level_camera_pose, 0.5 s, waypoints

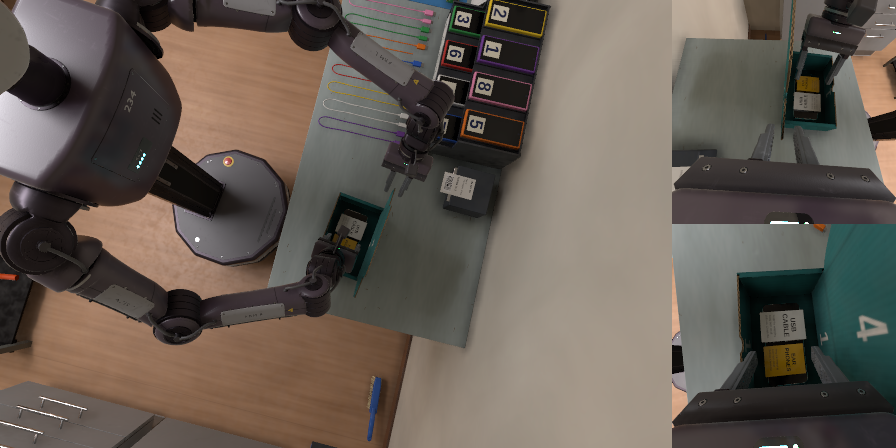R 13 1175 80, 23 90 38, 93 -8 -37, 77. L 145 1069 213, -22 82 -53, -93 -2 35, 27. Base. Camera 1246, -1 99 11, 100 1 0
R503794270523590538593492463077 L536767303478582447407498535027 B500500500

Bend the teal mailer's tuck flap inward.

R501756264540589522584474452028 L535772300479582446406499535000
